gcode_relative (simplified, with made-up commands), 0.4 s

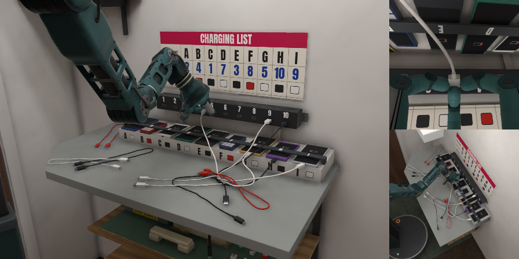R 618 278 155, 67 31 -67, -4 92 38, 8, tips 0 -16 137, 16 9 136, -2 1 132. Base. Camera -127 -645 491, 57 76 -33, 79 -61 -3

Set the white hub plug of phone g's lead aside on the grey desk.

G91 G1 X20.4 Y9.4 Z-13.7 A1.4 B-1.3 C-4.5 S0.0
M100 (thumb) 0.0 2.4 -1.3
M100 (index) -2.6 -1.1 -1.1
M100 (middle) 2.7 -1.5 -1.6
